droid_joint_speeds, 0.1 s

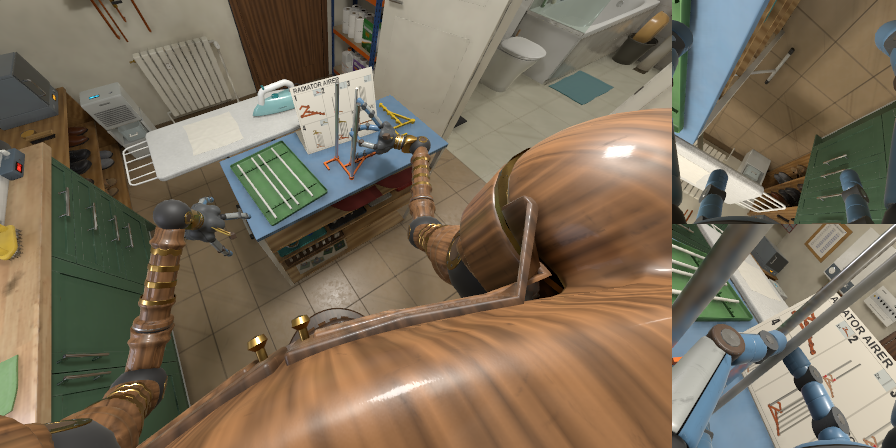R joints 47 27 -15 65 97 -80 2, 793 -430 197, 67 74 0, 74 -67 0, 2, tips 0 -10 177, 140 0 162, 0 11 177, -140 0 162. L joints 69 29 -88 119 23 -95 29, 640 210 100, 38 -7 -92, -92 2 -38, 195, tips 0 110 179, 110 0 179, 0 -110 179, -110 0 179. Torso joints 488. Base. Camera 95 -28 854, 43 -20 -88, -42 -91 0

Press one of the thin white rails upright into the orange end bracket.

[-0.01, 0.01, 0.01, -0.08, 0.01, 0.00, -0.06, 1.00, 0.000, 0.000, 0.000, 0.000, 0.000, 0.000, 0.000, 0.000, 0.000, 0.000, 0.000, 0.000, -0.02, 0.00, 0.01, -0.01, 0.00, 0.00, 0.00, 0.00, 0.000, 0.000, 0.000, 0.000, 0.000, 0.000, 0.000, 0.000, 0.000, 0.000, 0.000, 0.000, -0.001, 0.000, 0.000, 0.00]
